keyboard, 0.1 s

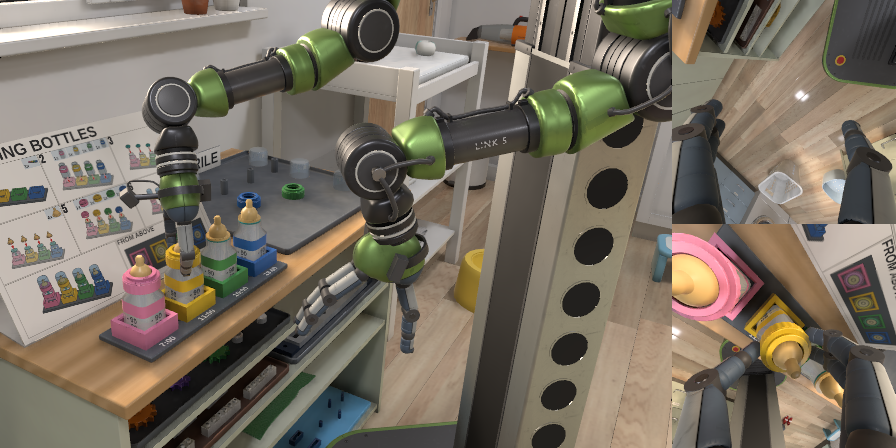R -222 482 923, -5 98 19, -35 -20 92, 46, tips 0 -32 145, 12 31 146, -12 33 146. L 50 473 710, -30 95 -5, 94 30 16, 126, tips 0 75 145, 12 -74 147, -12 -74 147. Base. Camera 592, 2 41 91, 100 -5 0

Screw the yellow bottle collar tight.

R> a1 w1 e9 x15
